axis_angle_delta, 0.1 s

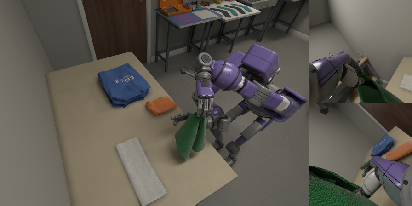R 690 31 981, 99 11 -7, 11 -99 1, 63, tips 15 14 125, 21 104 125, 4 79 126, -12 81 122. L 667 103 1143, 25 44 -86, -43 -75 -50, 0, tips 15 -42 122, 21 -57 125, 4 -56 124, -12 -53 122. Base. Camera 1061 418 1697, -34 -60 -73, -88 48 2

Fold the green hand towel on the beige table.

right position: -0.1 0.2 -0.1; rotation: 0.21 0.39 -0.89 1.1; gripper: 5.6; thumb: 0.0 0.4 0.0; index: 0.0 0.0 0.0; middle: 0.0 -0.5 0.0; ring: 0.0 -0.5 0.0
left position: 0.0 0.0 0.0; thumb: 0.2 -1.6 -0.7; index: -0.1 0.9 -0.3; middle: 0.0 0.3 -0.2; ring: 0.0 0.0 0.0
base: 0.0 0.0 0.0
